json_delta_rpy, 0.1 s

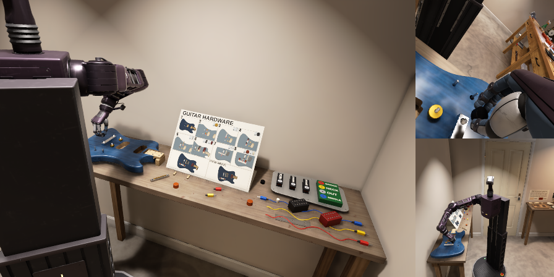R 473 -119 119, 0 0 -100, -70 71 0, 14, tips 12 25 105, 20 50 106, 6 53 105, -9 36 47, -18 35 43. Base. Camera -713 -203 657, 83 -35 -44, -36 -93 7

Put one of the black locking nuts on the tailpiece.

{"arm": {"position": {"x": -0.6, "y": -0.8, "z": -5.9}, "grip": 0.00}}
